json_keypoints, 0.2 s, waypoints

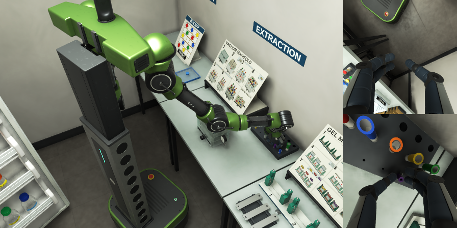R 563 -547 857, 22 -19 -96, 26 -94 24, 17, tips 0 -16 146, 12 19 146, -12 17 148. L 203 481 946, 7 -12 -99, -50 86 -14, 22, tips 0 20 146, 12 -19 146, -12 -18 146. Base. Camera -482 -950 2148, 45 54 -71, 72 -69 -7
{"right": {"points": [536.6, -524.3, 972.4, 558.1, -529.4, 853.1, 567.5, -563.7, 861.9], "thumb": [0.0, -15.6, 145.9], "index": [11.5, 19.4, 146.4], "middle": [-11.5, 16.8, 147.7]}, "left": {"points": [194.3, 495.1, 1065.2, 192.0, 499.1, 943.5, 213.0, 463.0, 949.2], "thumb": [0.0, 20.4, 145.8], "index": [11.5, -19.2, 146.2], "middle": [-11.5, -18.5, 146.4]}, "base": [0.0, 0.0, 0.000]}

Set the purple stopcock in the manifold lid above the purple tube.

{"right": {"points": [536.6, -524.3, 972.3, 558.7, -531.5, 853.5, 567.0, -561.7, 861.2], "thumb": [0.0, -13.1, 145.2], "index": [11.5, 19.3, 146.5], "middle": [-11.5, 13.9, 147.7]}, "left": {"points": [194.3, 495.1, 1065.2, 192.1, 499.1, 943.5, 213.1, 462.9, 949.2], "index": [11.5, -19.3, 146.1], "middle": [-11.5, -18.9, 146.0]}}
